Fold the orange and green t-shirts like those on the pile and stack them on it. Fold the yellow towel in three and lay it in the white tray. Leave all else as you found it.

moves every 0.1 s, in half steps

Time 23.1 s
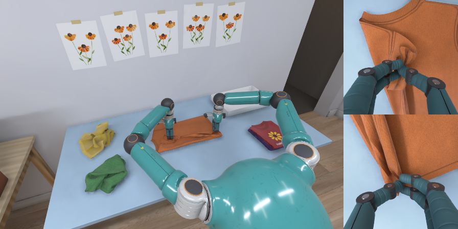C537 R561701468500600499509501600000t500497641i512506644m488505644e632633446 L487696454499600501498499600000t500504641i512497643m488493644e453643388

R497514507500522500500e496496499 L495528515500518500500
R499514504500522500500 L496530511500516500500e506512509
R500516502500524500500m500481490 L496532509500516500500t500478485e503510503
R498510502500520500500t500522486 L498522509502514502500e502506502
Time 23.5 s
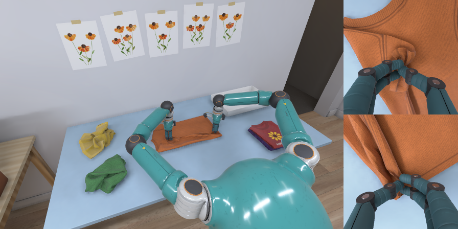C537 R561704468500600499526501597000t500497641i512506644m488504644e631632446 L486702456499600500511500599000t500504641i512497643m488493644e454645389

R500514500500512500500 L500524502500510502500e500512500
R498504502500506500500 L500510502e500504500
Ri500479489m500481489
R500500500t500523485
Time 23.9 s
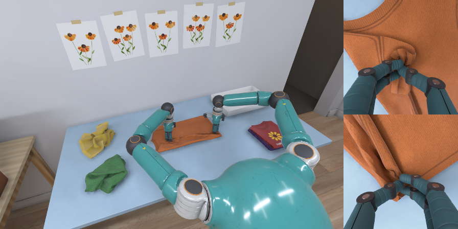C537 R560705469500600499530501596000t500497641i512506644m488505644e630633446 L486704457499600501514499599000t500504641i512497643m488493644e454647389

hold
hold
hold
R499500504t500520487i500481490m500483490 L498500502500500498500t500480488i500514493m500519491
R498500509t500508495i500491496m500493496 L498500509t500492496i500504498m500509496
